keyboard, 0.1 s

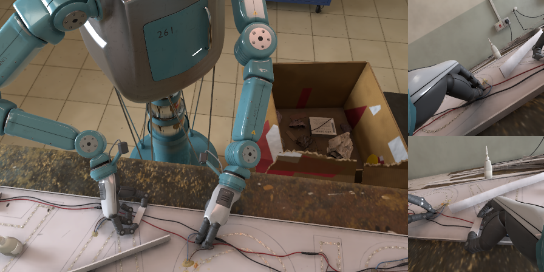R -146 799 306, 75 64 -18, -31 10 -95, 25, tips 16 19 107, 17 74 107, 6 44 63. L 0 784 248, -35 81 -46, 14 54 83, 0, tips 15 -43 124, 22 -51 126, 4 -53 126. Camera 806, 1 82 57, 100 -1 0

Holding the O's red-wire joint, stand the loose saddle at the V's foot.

R> x3 thumb 0 -2 1 index 0 3 1 middle 0 0 1
